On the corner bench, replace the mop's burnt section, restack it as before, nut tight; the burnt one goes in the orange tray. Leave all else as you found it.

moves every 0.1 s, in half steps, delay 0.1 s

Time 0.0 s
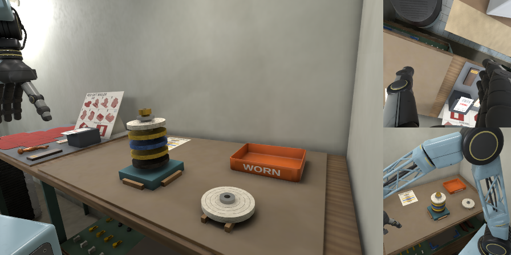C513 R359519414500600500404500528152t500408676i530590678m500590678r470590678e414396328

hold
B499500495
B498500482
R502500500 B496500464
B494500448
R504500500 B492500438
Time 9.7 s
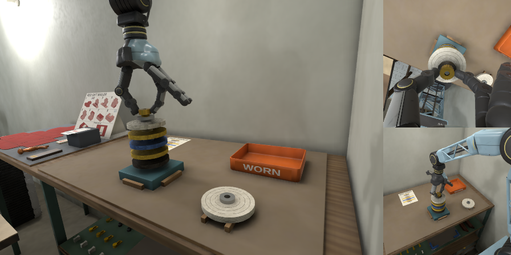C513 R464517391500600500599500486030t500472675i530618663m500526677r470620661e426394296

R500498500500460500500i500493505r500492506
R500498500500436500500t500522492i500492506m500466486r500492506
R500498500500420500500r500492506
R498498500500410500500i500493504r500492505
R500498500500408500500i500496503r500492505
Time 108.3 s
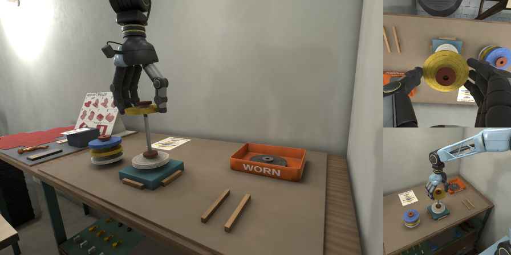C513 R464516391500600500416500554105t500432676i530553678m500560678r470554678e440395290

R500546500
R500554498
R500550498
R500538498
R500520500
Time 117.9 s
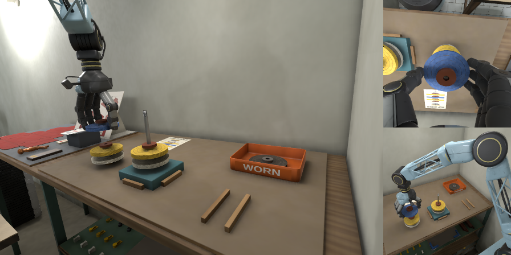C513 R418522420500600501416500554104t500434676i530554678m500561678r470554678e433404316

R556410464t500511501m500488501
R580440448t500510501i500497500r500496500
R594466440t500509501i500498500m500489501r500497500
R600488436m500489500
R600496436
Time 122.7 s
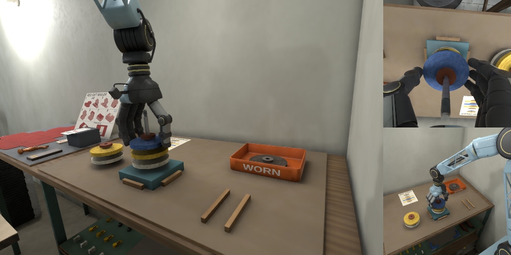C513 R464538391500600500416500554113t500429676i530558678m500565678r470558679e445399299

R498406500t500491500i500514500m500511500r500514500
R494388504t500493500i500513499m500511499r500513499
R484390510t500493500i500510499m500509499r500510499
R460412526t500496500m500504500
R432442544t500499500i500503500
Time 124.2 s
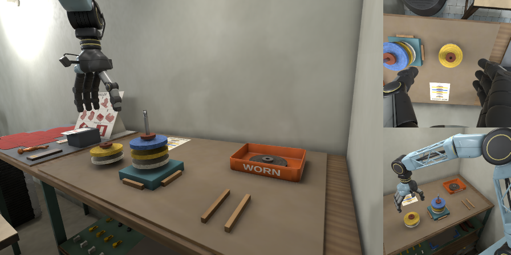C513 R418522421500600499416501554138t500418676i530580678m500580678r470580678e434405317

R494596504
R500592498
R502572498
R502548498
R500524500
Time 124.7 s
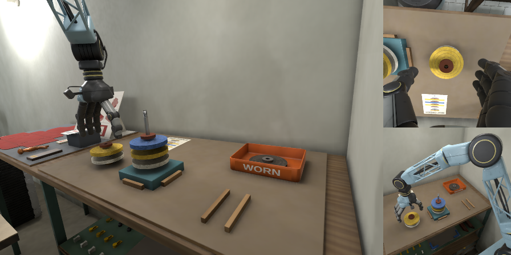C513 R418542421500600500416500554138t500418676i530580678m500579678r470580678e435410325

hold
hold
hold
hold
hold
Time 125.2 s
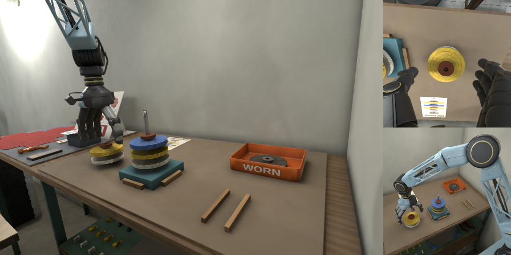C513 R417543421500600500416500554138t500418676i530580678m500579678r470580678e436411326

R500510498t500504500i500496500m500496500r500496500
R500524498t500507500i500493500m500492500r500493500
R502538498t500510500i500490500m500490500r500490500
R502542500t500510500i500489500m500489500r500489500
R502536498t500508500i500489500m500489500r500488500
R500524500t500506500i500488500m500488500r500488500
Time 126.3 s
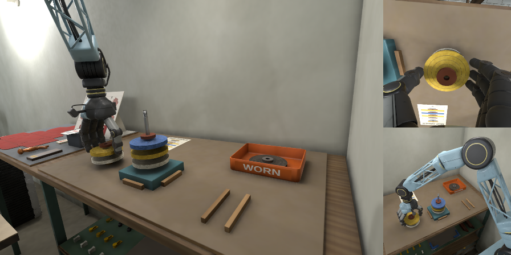C513 R418553421500600500416500554107t500432676i530559678m500563678r470558678e436414330

R500500500t500523500i500489500m500484500r500489500
R500488500t500526499i500486499m500478499r500486499
R500470500t500527498r500486499
R500438500t500524499i500488499m500479499r500487499
R500412500t500521500i500491500m500483500r500490500
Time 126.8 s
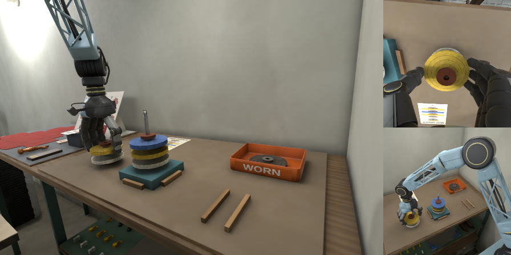C513 R418547421500600500416500554103t500434676i530553678m500561678r470554678e436412327

R500394500t500517500i500493500m500485500r500492500
R502388498t500513500i500495500m500487500r500494500
R510386494t500511500i500496500m500488500r500495500
R520390486t500510501i500497500r500496500
R542406472t500509501i500498500m500489500
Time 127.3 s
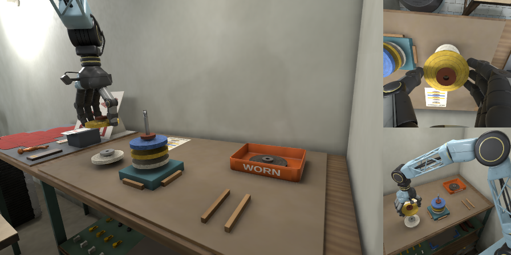C513 R420520420500600501416500554104t500433676i530553678m500561678r470554678e433403314

R564426458m500490500r500497500
R584454446t500509501
R592476440
R596492438i500499500
R596498438t500509501
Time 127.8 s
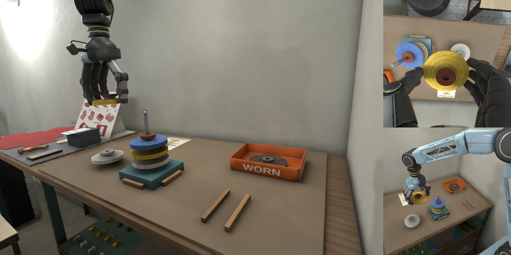C513 R439509407500600501416499554105t500432676i530553678m500560678r470554678e435396299

R596500438
R594500440
R584502446
R568506456
R542516472
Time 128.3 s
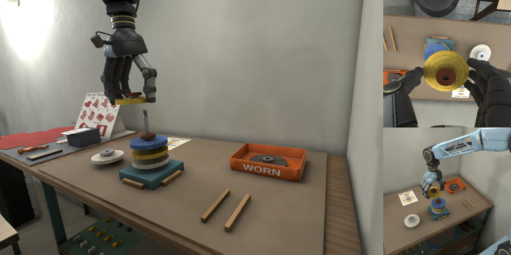C513 R460509394500600501416499554105t500432676i530554678m500560678r470554678e436394289

R520522488
R506516496
hold
hold
R500500500
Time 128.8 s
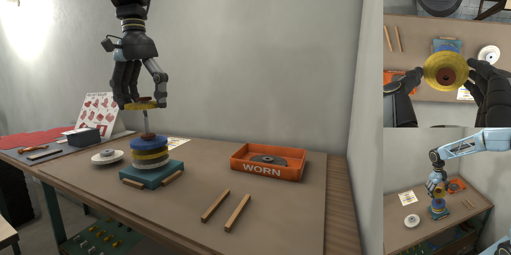C513 R464512391500600500416500554105t500432676i530554678m500560678r470554678e437394289

hold
hold
hold
R498504500
R498510500
R500516500
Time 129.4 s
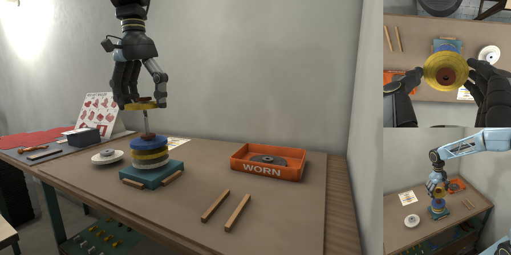C513 R464513391500600500416500554105t500432676i530554678m500560678r470554678e437394290

R500514500
R500508500
hold
hold
hold
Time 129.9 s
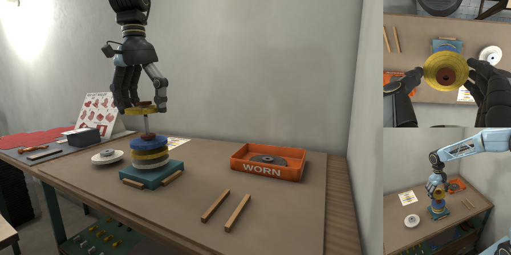C513 R464515391500600500416500554105t500432676i530554678m500560678r470554678e438394291

hold
R500510500
R500522500
R500536498
R500546498
R500554500e524514520
R500558500
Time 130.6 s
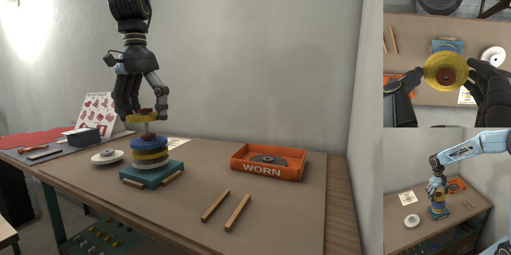C513 R464523391500600500416500554105t500432676i530554678m500560678r470554678e441396294

R500546500
R500532498
R500514500
hold
hold
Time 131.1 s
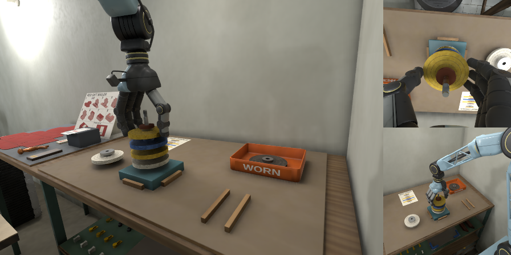C513 R464532391500600500416500554105t500432676i530554678m500560678r470554678e444398297

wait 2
R500502500t500504500m500495500r500499500
R500504500t500501500i500500501m500500501r500499500
Rt500499500i500501500m500501500r500501500
Ri500501500
Rt500499500i500501500m500501500r500502500
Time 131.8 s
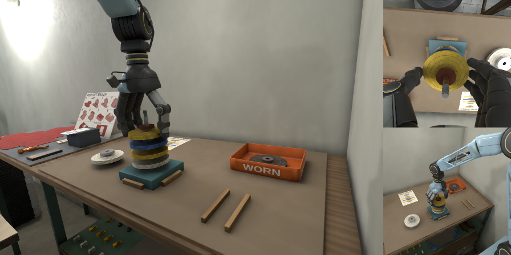C513 R464533391500600500416500554109t500430676i530555679m500562678r470555678e444398297

R500498500t500499500i500502500m500501500r500502500
R500486500t500495500i500506500m500505500r500506500
R500466500t500494500i500512500m500508500r500512500
R500432500t500493500i500515500m500510500r500514500
R494406502t500492500i500515500m500511500r500514500
R476402514t500492500i500513499m500511500r500513499
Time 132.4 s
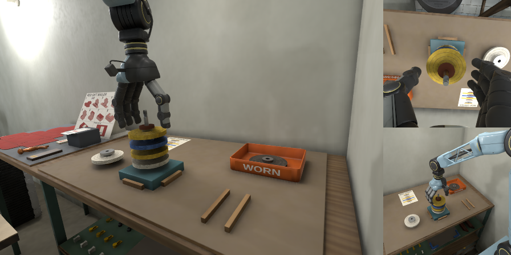C513 R463518391500600500416500554129t500422676i530572679m500574678r470571679e440395292

R454416530i500509499m500508500r500510499
R426448550i500506499m500504500
R408476562t500499500m500501500r500503500
R398496566m500499500
R398502568
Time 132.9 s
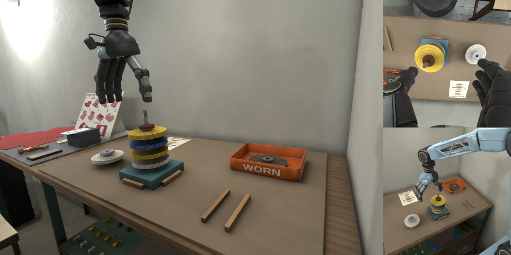C513 R443509405500600500416500554138t500418676i530579678m500580678r470580678e436396296

R398506566
R400514564
R412534558
R426556548
R450576534
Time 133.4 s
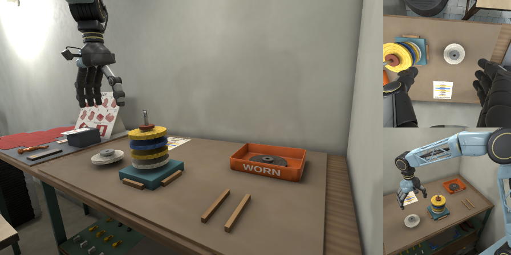C513 R420517419500600499416501554138t500418676i530579678m500579678r470580678e434402312

R470588522
R488596508
R496598502
R500598498
R500592500
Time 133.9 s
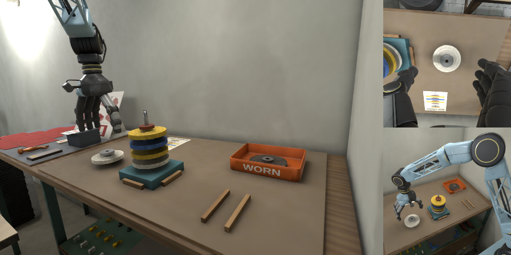C513 R417541421500600499416500554138t500418676i530579678m500579678r470580678e435409324

R502574500
R500552500
R500524498
hold
hold
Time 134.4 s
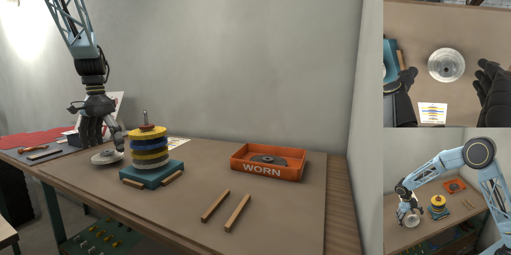C513 R417550421500600500416500554138t500418676i530579678m500579678r470580678e436413329

R502498500
hold
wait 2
R500512500t500504500i500496500m500497500r500496500
R500524500t500508500i500492500m500493500r500493500
R500538500t500511500i500490500m500490500r500490500
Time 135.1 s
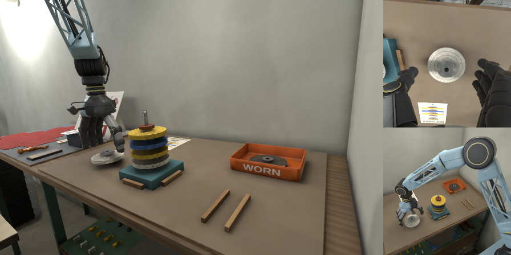C513 R418553421500600500416500554132t500421676i530576678m500576678r470576678e437414330

R500542500t500510500i500489500m500489500r500489500
R500538500t500507500i500489500m500489500r500489500
R500526500t500506500i500488500m500489500r500488500
Rt500506500i500494500m500495500r500495500
Rt500507500i500495500m500495500r500495500
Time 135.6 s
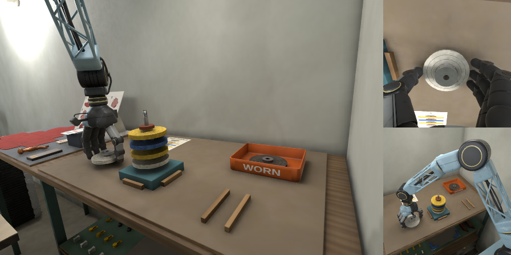C513 R418560421500600500416500554107t500432676i530560678m500562678r470561678e437417334

Rt500500501m500497500
Rt500509501i500493500m500491500r500493500
Rt500520501i500489500m500486500r500489500
R500498500t500523500i500489500m500486500r500489500
R500486500t500526499i500485499m500479499r500486499
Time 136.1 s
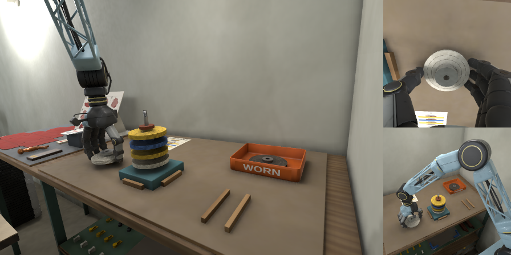C513 R418560421500600500416500554104t500434676i530555678m500562678r470554678e437417334

R500466500t500526498
R500430500t500524499i500487499r500488499
R500400498t500520500i500490500m500484500r500492500
R500382500t500515500i500492500m500486500r500494500
R502378500t500512500i500494500m500488500r500496500
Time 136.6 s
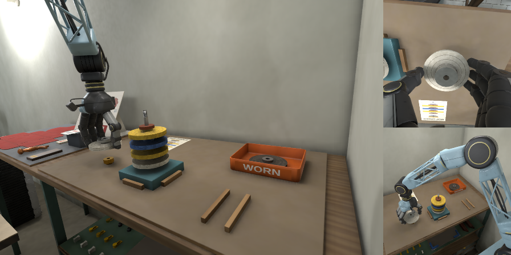C513 R418542421500600500416500554104t500434676i530554678m500561678r470553678e435410325

R504378498t500510500i500495500m500489500r500497500
R510380492t500509500i500496500m500490500r500498500
R530388480t500508500i500497500m500491500
R554404466t500507501r500499500
R578434450i500498500
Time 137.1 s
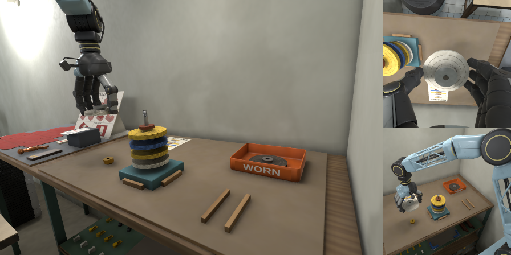C513 R425512416500600501416500554105t500432675i530554678m500561678r470554678e434401310

R592462440t500506501m500492500
R600484434
R602494434
R602498432
R600500434t500507501
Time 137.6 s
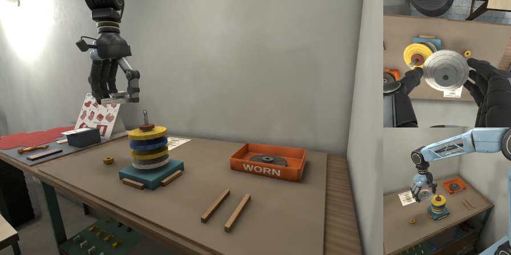C513 R448509402500600501416499554105t500432676i530554678m500560678r470554678e435395295

R590500440
R576504450
R550514468
R524522486t500508501
R506518498
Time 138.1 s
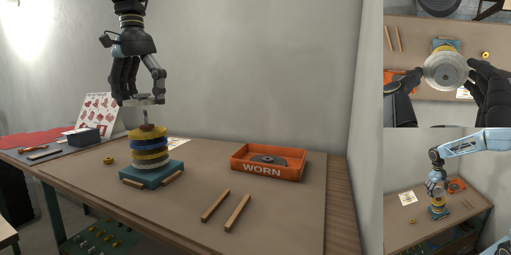C513 R464511391499600500416499554105t500432676i530554678m500560678r470554678e437394289

hold
hold
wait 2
R500506500
R500512500
R500516500
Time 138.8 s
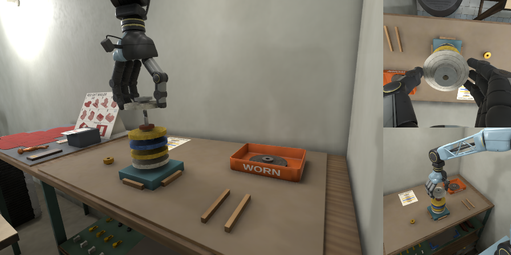C513 R464513391500600500416500554105t500432676i530554678m500560678r470554678e438394290

R500512500
R500506500
hold
hold
hold
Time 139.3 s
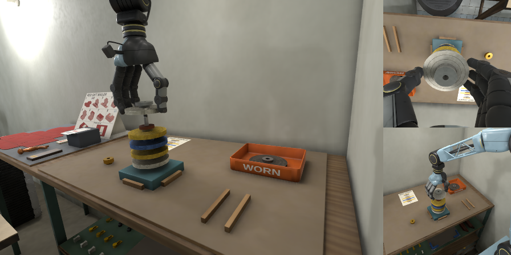C513 R464516391500600500416500554105t500432676i530554678m500560678r470554678e438395291

hold
R500510500
R500520500
R500534500
R500538498e520508512
R500538498
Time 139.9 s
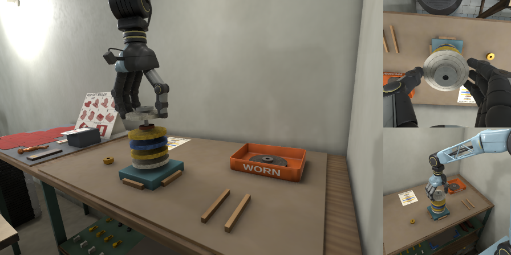C513 R464522392500600500416500554105t500432676i530554678m500560678r470554678e441396293

R500528500
R500514500
hold
hold
hold
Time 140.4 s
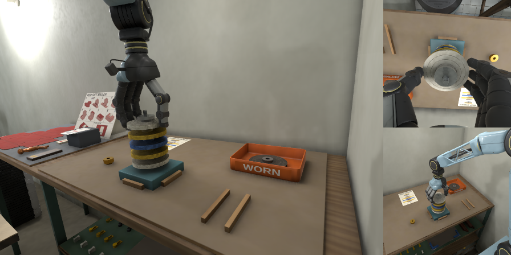C513 R464526391500600500416500554105t500432676i530554678m500560678r470554678e442397294

hold
Rt500506501i500501501m500493501r500502501
Rt500497503i500512501m500502503r500518502
Rt500486502i500539497m500514503r500542496
Rt500480501i500555488m500526501r500559484
Rt500480498i500555479m500521499r500546483
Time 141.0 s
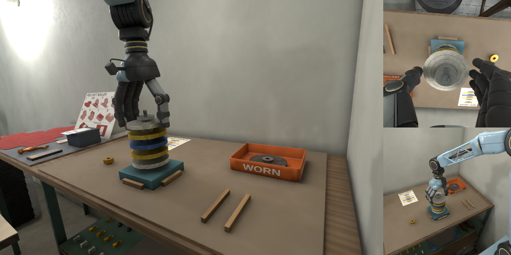C513 R464525391500600500416500554139t500418678i530598674m500580680r470602672e442397294

Rt500489499i500533483m500514498r500527486
Rt500495499i500517488m500507498r500512491
Rt500497500i500507495r500509493
Rt500497499i500504496
R500492500t500501499m500497500
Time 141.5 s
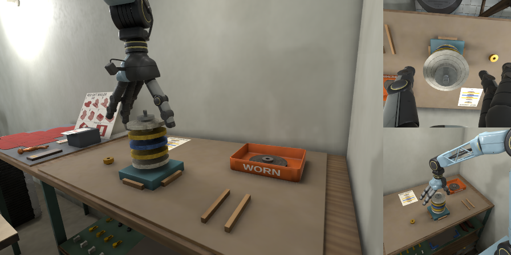C513 R464525391500600500416500554152t500408677i530625657m500590678r470624658e442397294

R500480500t500506499m500493500r500501499
R494456502t500509499m500490500
R488430508t500510499m500490499
R468424520t500510499m500490499
R444440536t500508500m500489500
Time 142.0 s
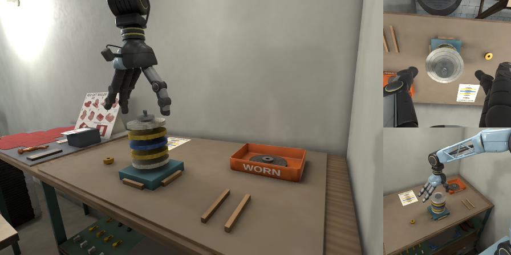C513 R461513393500600500416500554132t500420676i530619662m500576678r470625657e438394291

R424466550t500507500m500489500
R414484558t500506500m500489500
R410496558t500507500m500489500
R410500558t500507500m500489500
R410506558t500508500m500488500
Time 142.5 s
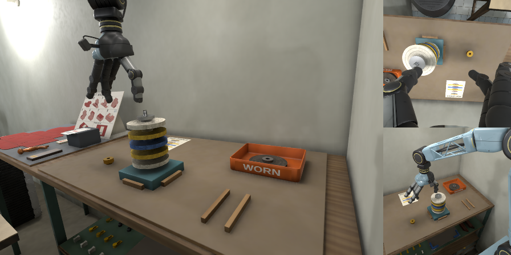C513 R440509407500600500416500554106t500430676i530619662m500560678r470625657e436397299

R410512558t500509500m500488500
R418526554t500509500m500488500
R428544546t500509500m500488500
R446562534t500509500m500488500
R464574524t500509500m500490500
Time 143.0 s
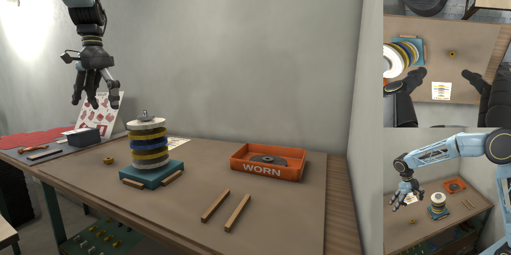C513 R420519420500600499416501554074t500443676i530619662m500540678r470625657e434403313

R480582512t500509500m500495500
R494584504t500509500m500496500
R498586502t500510500m500498500
R500586500t500511500
R500586500t500503500m500499500
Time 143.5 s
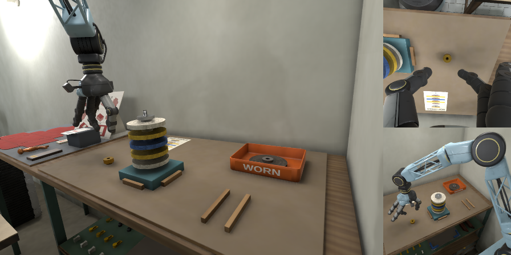C513 R418541421500600499416500554056t500456676i530619662m500536678r470625657e436409324

R500586498t500505499i500504497m500490498r500497502
R502576500t500502499i500505495m500499500r500501500
R500556500t500505499m500501500r500501499
R500530500t500503500i500503497m500501500r500502499
R500512498t500504500m500503500
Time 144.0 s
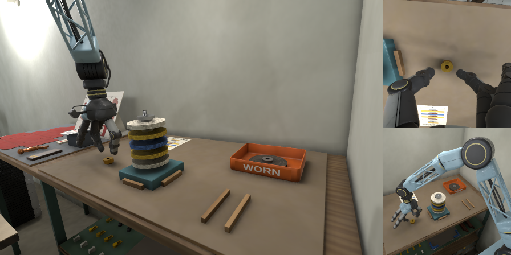C513 R418555421500600500416500554050t500460676i530624658m500533678r470625657e437415331

hold
hold
hold
hold
R502508500
R500516498
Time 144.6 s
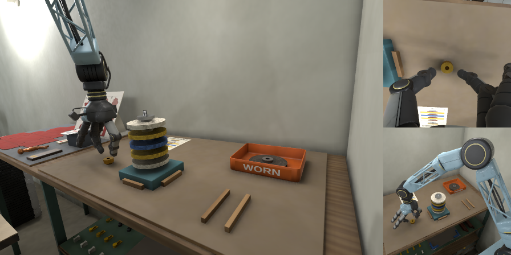C513 R418556421500600500416500554050t500462676i530625657m500535678r470625657e437415331

R500528498
R500532498
R500530500
R500522500
hold
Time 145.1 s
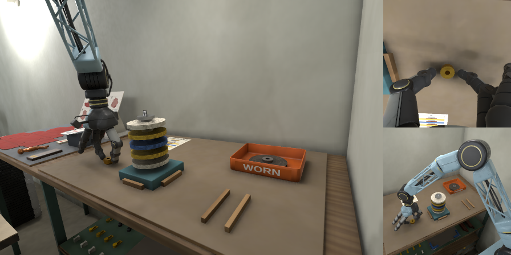C513 R418563421500600500416500554050t500462676i530625657m500535678r470625657e438418335

R500504498
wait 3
R500500500500498500500t500503500m500497500
Rt500506500m500494500
R500500500500498500500t500510500m500491500
Rt500511500m500490500
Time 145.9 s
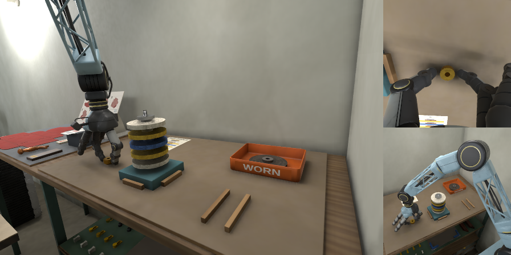C513 R418563420500600500415500553043t500465676i530625657m500531678r470625657e438418335

Rt500505499i500498502m500492498r500499501
Rt500512496i500493506m500481493r500496504
Rt500519493i500493506m500469487r500492507
R500496500t500522491i500492506m500468486r500491507
R500486500t500523491i500492506m500467486r500492507
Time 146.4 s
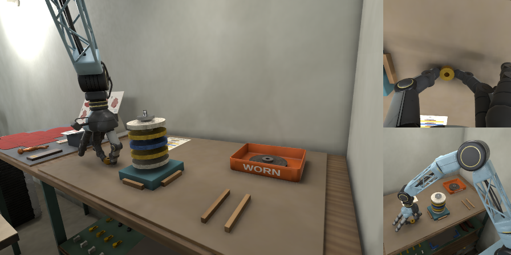C513 R418563420500600500415500553029t500472675i530618663m500524677r470618663e438418335

R500474500500498500500i500492506r500492506
R500456498500492500500i500492505r500492505
R500438498500486500500t500522492i500492505r500492505
R500412500500478500500i500492505r500494504
R500394500500472500500i500492505r500493504
